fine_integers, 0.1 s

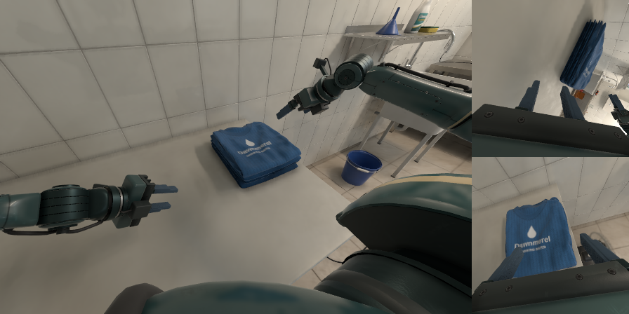R 489 -469 1044, 67 2 -75, -2 -100 -4, 110. L 442 -10 914, 26 -72 -64, 21 -61 77, 41. Base. Head -28 40. Camera 104 -40 1298, 68 -36 -64, -47 -88 0
48857,-46926,104432,-29054,468,-11097,10977,44186,-1033,91411,22415,3851,1820,4131,0,0,0,-4886,6979

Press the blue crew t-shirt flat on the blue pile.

48772,-47319,104546,-29333,-80,-10925,10977,44189,-1033,91409,22402,3870,1806,4131,-7,6,-3,-4878,6978
